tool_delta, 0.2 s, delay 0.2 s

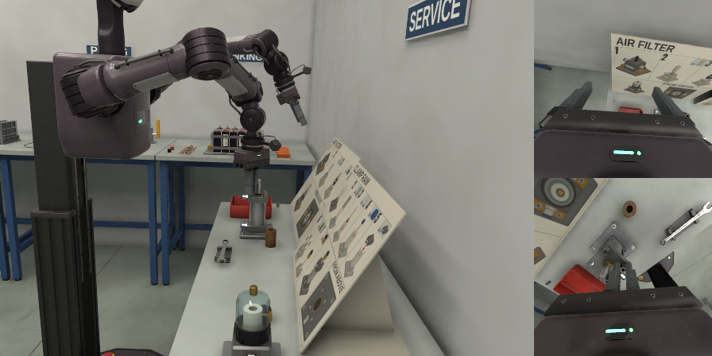R -34 321 1197, 0 100 0, -61 0 -79, 9. L 124 138 1471, 45 89 2, 4 0 -100, 110. Base. Camera 462, 1 23 97, 100 -4 0

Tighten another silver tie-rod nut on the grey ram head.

R500499499500500607491 L500500500500500500500 B500500500
